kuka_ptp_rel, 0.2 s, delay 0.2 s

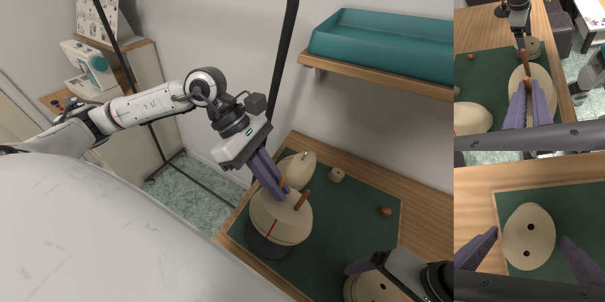R joints 81 58 -106 125 -108 73 -93, 342 -232 63, 0 0 -100, 28 96 0, 112. L joints 49 52 -46 127 -84 71 -28, 350 50 245, -2 -71 -70, -100 4 0, 9. Torso joints 401. Base. Camera 135 43 587, 55 36 -75, 55 -83 0

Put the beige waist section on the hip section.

R: PTP_REL {A1 -1.12, A2 -0.37, A3 -0.44, A4 -0.89, A5 -1.14, A6 -1.00, A7 0.03}
L: PTP_REL {A1 2.53, A2 1.22, A3 2.45, A4 -0.15, A5 4.09, A6 2.33, A7 0.54}
L: GRIP(30.1)
